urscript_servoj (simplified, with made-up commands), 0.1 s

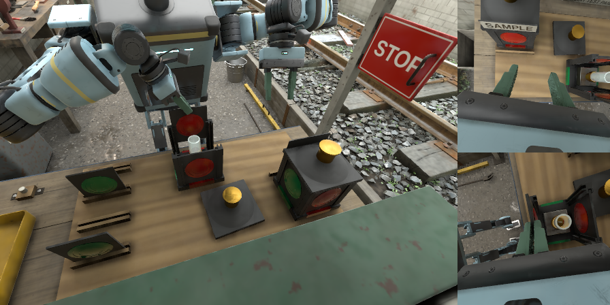R joints 110 26 -65 124 -88 84 9, 373 12 218, 3 48 -88, 100 -4 1, 4. L joints 150 68 -98 132 -90 80 53, 449 265 261, 49 -11 -87, -22 -98 0, 55. Torso joints 396. Base. Camera 883 -55 578, -63 25 -73, 34 94 3
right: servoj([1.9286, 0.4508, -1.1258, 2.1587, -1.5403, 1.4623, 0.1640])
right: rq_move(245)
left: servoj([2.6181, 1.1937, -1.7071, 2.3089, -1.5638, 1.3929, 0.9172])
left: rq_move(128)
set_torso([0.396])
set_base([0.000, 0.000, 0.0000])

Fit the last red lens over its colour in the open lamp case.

right: servoj([1.8580, 0.4682, -1.1797, 2.1844, -1.6305, 1.4257, 0.1522])
right: rq_move(255)
left: servoj([2.6175, 1.1928, -1.7075, 2.3077, -1.5643, 1.3925, 0.9169])
set_base([0.000, 0.000, 0.0003])
